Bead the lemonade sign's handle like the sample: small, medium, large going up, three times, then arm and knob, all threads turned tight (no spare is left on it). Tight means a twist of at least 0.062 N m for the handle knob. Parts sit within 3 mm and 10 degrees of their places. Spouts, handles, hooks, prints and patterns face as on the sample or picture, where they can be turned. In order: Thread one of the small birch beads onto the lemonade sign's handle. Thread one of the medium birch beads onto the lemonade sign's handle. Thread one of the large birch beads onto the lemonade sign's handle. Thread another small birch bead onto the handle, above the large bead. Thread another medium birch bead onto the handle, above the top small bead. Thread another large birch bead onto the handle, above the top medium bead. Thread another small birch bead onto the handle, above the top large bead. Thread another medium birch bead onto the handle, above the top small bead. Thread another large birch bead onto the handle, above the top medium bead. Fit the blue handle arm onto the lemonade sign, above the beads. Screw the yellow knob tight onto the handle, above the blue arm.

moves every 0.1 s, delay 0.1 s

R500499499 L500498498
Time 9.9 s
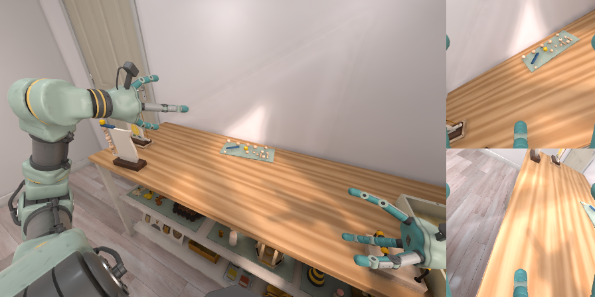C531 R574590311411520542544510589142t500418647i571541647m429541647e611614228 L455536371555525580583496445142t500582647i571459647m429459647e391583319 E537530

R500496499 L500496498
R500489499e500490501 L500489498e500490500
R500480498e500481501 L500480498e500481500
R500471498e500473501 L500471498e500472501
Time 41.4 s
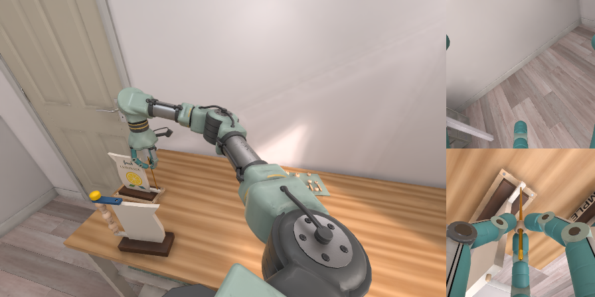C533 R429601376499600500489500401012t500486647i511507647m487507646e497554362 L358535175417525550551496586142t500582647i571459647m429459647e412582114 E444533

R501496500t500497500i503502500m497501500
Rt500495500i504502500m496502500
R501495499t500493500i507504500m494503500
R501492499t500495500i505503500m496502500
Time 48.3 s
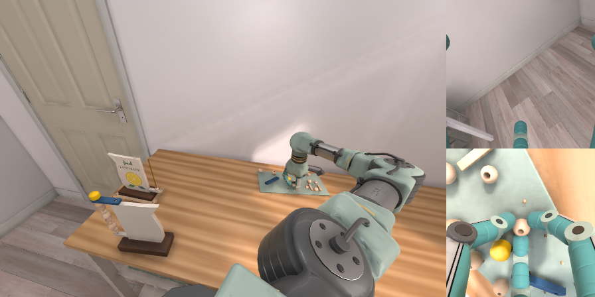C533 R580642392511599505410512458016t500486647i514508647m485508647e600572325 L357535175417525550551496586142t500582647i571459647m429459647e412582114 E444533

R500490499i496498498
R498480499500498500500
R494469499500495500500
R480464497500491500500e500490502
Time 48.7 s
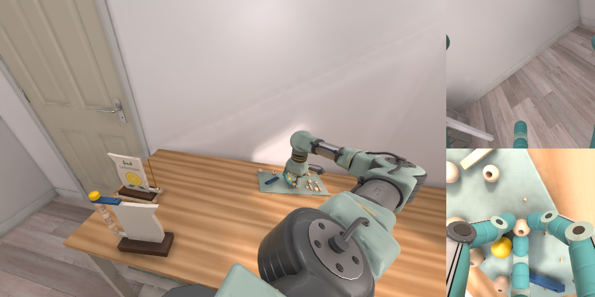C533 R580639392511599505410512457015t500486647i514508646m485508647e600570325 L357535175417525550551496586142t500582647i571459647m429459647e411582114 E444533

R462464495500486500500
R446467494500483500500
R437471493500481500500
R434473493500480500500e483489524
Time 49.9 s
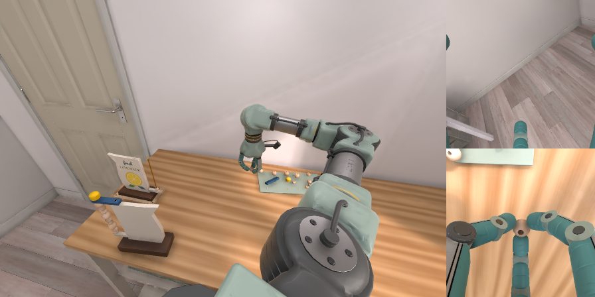C533 R522611386506599511452512413015t500486647i514508646m485508647e579558349 L357535175417525550551496586142t500582647i571459647m429459647e412582114 E444533

R434475492500481500500
R434475492500480500500
R433475492500480500500
R433474493500480501500e443484522
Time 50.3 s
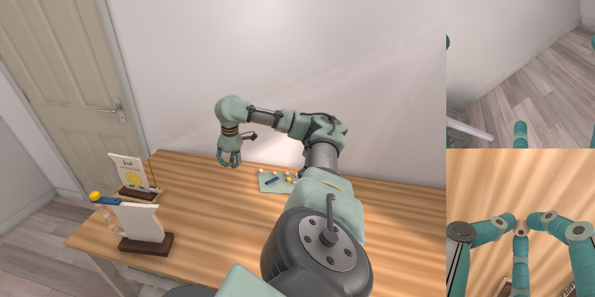C533 R503604384504599512469512406015t500486647i514508646m485508647e567556356 L357535175417525550551496586142t500582647i571459647m429459647e412582114 E444533

R433474493500480501500e442482519
R434474493500480501500e439482516
R434474492500480500500
R434474492500480500500
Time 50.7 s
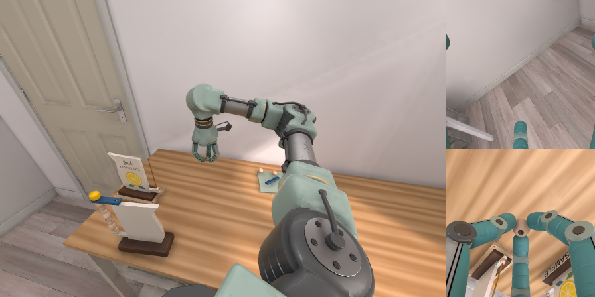C533 R478595382501599512495512401015t500486647i514508646m485508647e543549364 L357535175417525550551496586142t500582647i571459647m429459647e412582114 E444533

R434475492500480500500
R434474492500481501500
R434475492500481501500
R434477492500481501500
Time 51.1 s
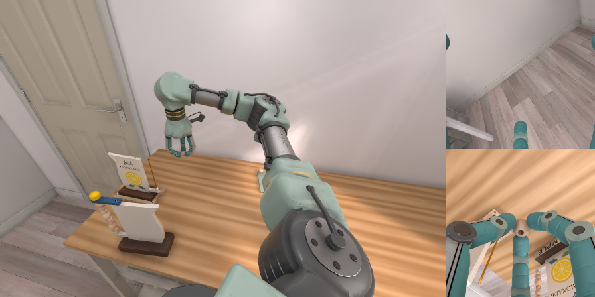C533 R455587379499599511517511402015t500486647i514508646m485508647e522545365 L358535175417525550551496586142t500582647i571459647m429459647e412582114 E444533

R435481493501481500500
R443488494501483500500
R455497495501487501500
R471504496500492501500i497498499m504497498
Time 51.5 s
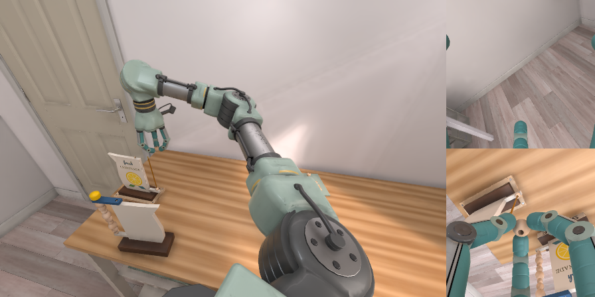C533 R434581377496599511537512408015t500486647i514508646m485508647e502542362 L358535175417525550551496586142t500582647i571459647m429459647e413582114 E444533

R486507498
hold
R500503500
R501500500
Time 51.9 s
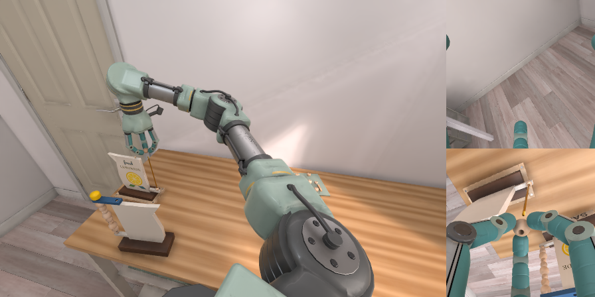C533 R429583376495599511542512410015t500486647i514508647m486508646e499544361 L358535175417525550551496586142t500582647i571459647m429459647e413582114 E444533

hold
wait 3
R502499500
R503499501
hold
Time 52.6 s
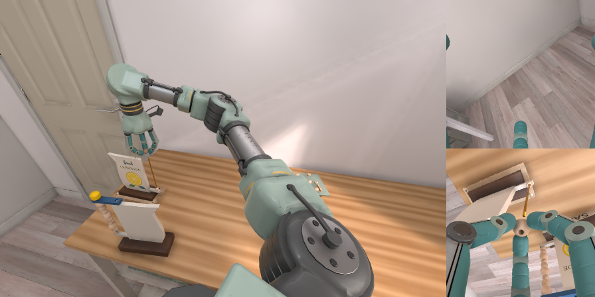C533 R429584376495599511542512410015t500486647i514508647m486508646e499544361 L358535175417525550551496586142t500582647i571459647m429459647e413582114 E444533

hold
hold
R501503499
R501508499
R501510499
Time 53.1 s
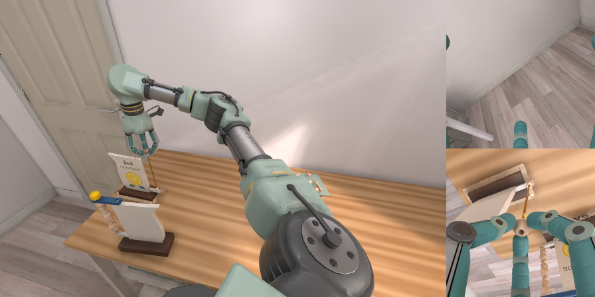C533 R429585376495599511542512410015t500486647i514508647m486508646e499545361 L358535175417525550551496586142t500582647i571459647m429459647e412582114 E444533

R501510500
R501509500
R501509500
R501513499
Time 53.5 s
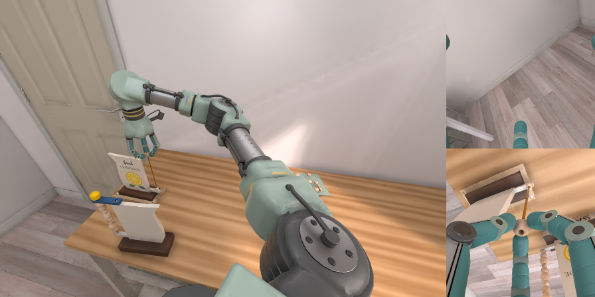C533 R429588376495599511542512410015t500486647i514508647m486508646e500547362 L358535175417525550551496586142t500582647i571459647m429459647e412582114 E444533

R502518499t500502499i496498498m504498498
R502523500t500502499i496498498
R501525500
R501524500t500501501i500500501m499500502
